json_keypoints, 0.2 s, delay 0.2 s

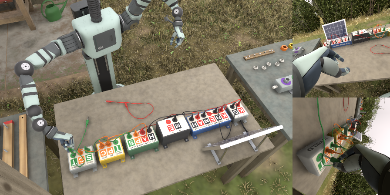R 586 -465 122, 68 -15 -72, 24 97 2, 4, tips 16 27 105, 13 50 106, 5 38 52, -9 36 47. L 347 373 254, 6 -54 -84, -99 -12 0, 14, tips 13 -21 104, 13 -58 105, 5 -37 62, -8 -34 56. Base. Camera 1195 -384 1238, -49 32 -81, 54 84 0
{"right": {"points": [504.8, -446.8, 208.4, 583.1, -476.5, 121.6, 588.9, -453.0, 122.2], "thumb": [15.6, 27.2, 105.0], "index": [12.9, 50.0, 106.5], "middle": [5.4, 38.1, 52.4], "ring": [-8.8, 36.1, 46.7]}, "left": {"points": [339.3, 437.5, 355.0, 330.0, 370.5, 254.5, 363.9, 374.5, 254.4], "thumb": [12.6, -20.7, 104.4], "index": [12.7, -58.2, 105.1], "middle": [5.3, -36.8, 62.4], "ring": [-8.4, -33.6, 55.6]}, "base": [0.0, 0.0, 0.000]}

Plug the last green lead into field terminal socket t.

{"right": {"points": [503.9, -444.3, 196.8, 584.9, -479.1, 114.8, 589.7, -459.7, 113.7], "thumb": [15.7, 41.4, 100.7], "index": [15.2, 34.7, 101.2], "ring": [-8.8, 36.2, 46.6]}, "left": {"points": [339.0, 437.7, 355.0, 329.7, 370.6, 254.5, 363.8, 374.6, 254.5], "thumb": [13.0, -20.4, 104.4], "index": [12.6, -57.9, 105.0], "middle": [5.3, -36.8, 62.2], "ring": [-8.4, -33.6, 55.4]}, "base": [0.1, 0.1, 0.000]}
